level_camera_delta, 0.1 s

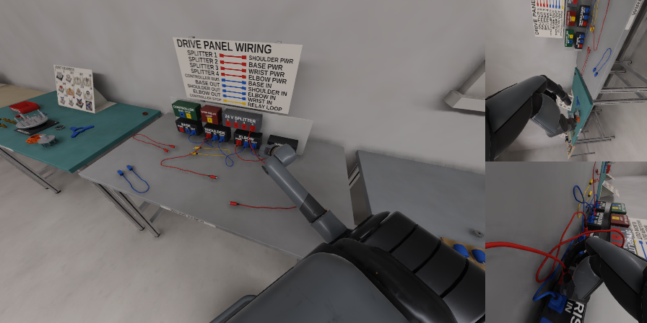R 144 553 630, 40 60 69, -89 10 44, 1, tips 15 34 107, 25 57 109, 6 45 63, -14 43 56. L -576 311 117, -69 64 35, -31 19 -93, 15, tips 17 -24 123, 25 -69 125, 6 -44 75, -13 -40 66. Base. Head -31 44. Camera 597, 0 70 72, 100 0 0

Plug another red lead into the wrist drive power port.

R501500501499502500499t503507497i499493496m500500500r500500500 L500500500500500500501t500500500i500500500m500500499r500500500
